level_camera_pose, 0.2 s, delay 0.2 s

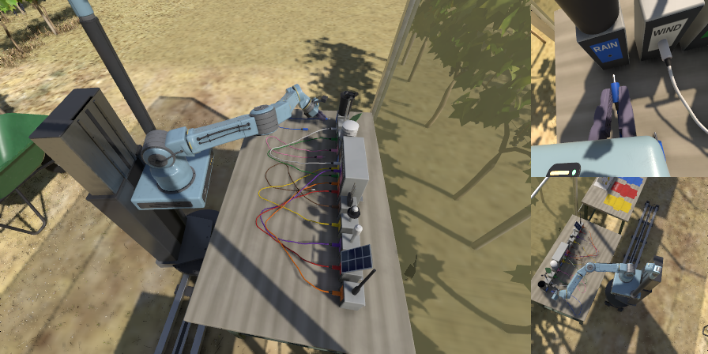R 250 759 990, 76 63 -15, -20 0 -98, 10. Camera 812, -5 77 63, 100 6 0
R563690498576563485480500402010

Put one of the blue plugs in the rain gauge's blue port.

R566689497577563487484500401000
